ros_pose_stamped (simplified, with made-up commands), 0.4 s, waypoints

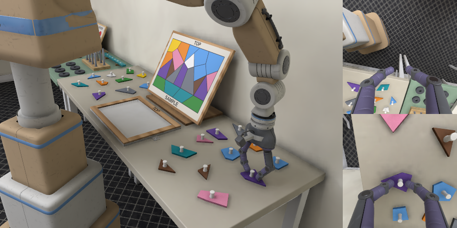R 141 -647 22, 0 0 -100, 50 87 0, 24, tips 0 -21 146, 0 20 146. L 270 409 172, 0 0 -100, 26 97 0, 25, tips 0 21 146, 0 -21 146. Base. Camera -551 -731 528, 80 39 -45, 45 -89 2
right_pose: {position: {x: 0.1409, y: -0.6466, z: 0.0224}, orientation: {x: -0.257, y: -0.966, z: -0.001, w: 0.000}}
right_gripper: {position: 0.0244}
right_thumb: {thumb_x: 0.0000, thumb_y: -0.0210, thumb_z: 0.1464}
right_index: {index_x: 0.0000, index_y: 0.0200, index_z: 0.1464}
left_pose: {position: {x: 0.2701, y: 0.4088, z: 0.1718}, orientation: {x: -0.132, y: -0.991, z: -0.001, w: 0.002}}
left_gripper: {position: 0.0249}
left_thumb: {thumb_x: 0.0000, thumb_y: 0.0209, thumb_z: 0.1464}
left_index: {index_x: 0.0000, index_y: -0.0207, index_z: 0.1464}
base: {forward: 0.0000, left: 0.0000, turn_left: 0.000}

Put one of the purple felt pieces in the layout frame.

right_pose: {position: {x: 0.1416, y: -0.6451, z: 0.0199}, orientation: {x: -0.257, y: -0.966, z: 0.000, w: 0.000}}
right_gripper: {position: 0.0247}
right_thumb: {thumb_x: 0.0000, thumb_y: -0.0214, thumb_z: 0.1464}
right_index: {index_x: 0.0000, index_y: 0.0203, index_z: 0.1465}
left_pose: {position: {x: 0.2700, y: 0.4092, z: 0.1716}, orientation: {x: -0.132, y: -0.991, z: -0.001, w: 0.002}}
left_index: {index_x: 0.0000, index_y: -0.0206, index_z: 0.1467}
base: {forward: -0.0001, left: -0.0001, turn_left: 0.000}
